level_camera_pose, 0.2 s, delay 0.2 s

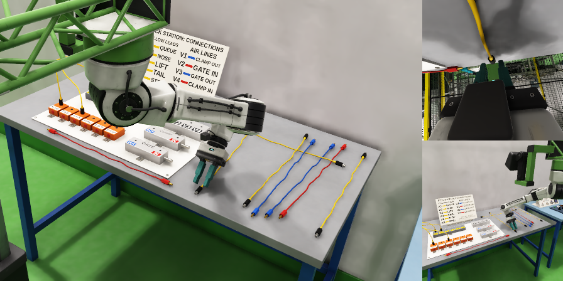R 47 930 1240, -31 71 -63, 90 0 -45, 26. Base. Camera 1813, 4 53 85, 100 -8 0
R512732560469571437590500455026 B500500500

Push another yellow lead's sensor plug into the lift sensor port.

R511736558
